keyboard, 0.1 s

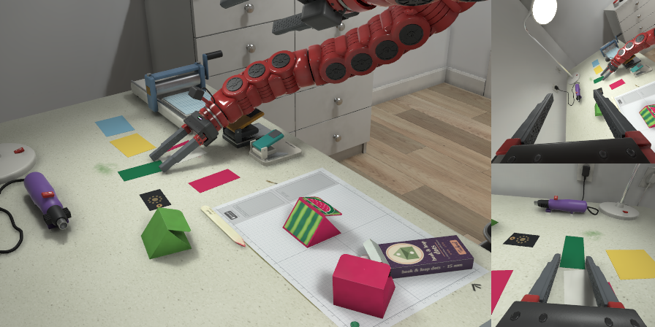R -217 623 1169, -78 47 -42, -47 0 88, 50. L 5 200 766, -68 36 64, 71 54 45, 80. Camera 637, -2 48 88, 100 4 0

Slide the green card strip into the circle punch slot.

R> w1 q1 x2
